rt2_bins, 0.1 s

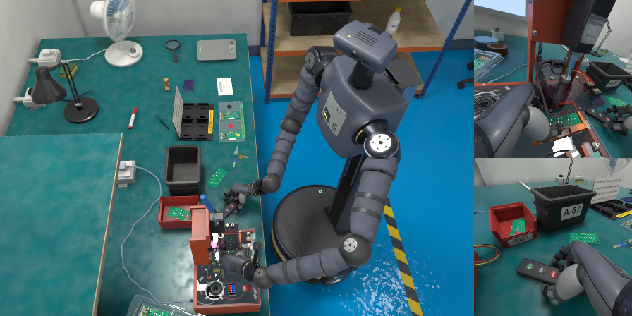R 513 8 18, 50 25 -83, 45 -89 0, 29, tips 16 16 125, 15 78 126, 6 44 74, -10 41 66, -21 39 60. L 586 230 111, -20 -72 -66, -96 28 -1, 19, tips 15 -22 124, 16 -68 125, 6 -44 65, -10 -41 57, -21 -40 52. Base. Camera 760 838 1542, -19 -56 -81, -95 32 0

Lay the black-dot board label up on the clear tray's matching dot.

0 128 128 128 128 128 128 177 128 128 128 128 128 128 128 128 128 128 128 128 128 128 128 128 128 130 125 129 128 244 128 128 128 128 128 128 128 128 128 128 128 128 128 128 128 128 128 128
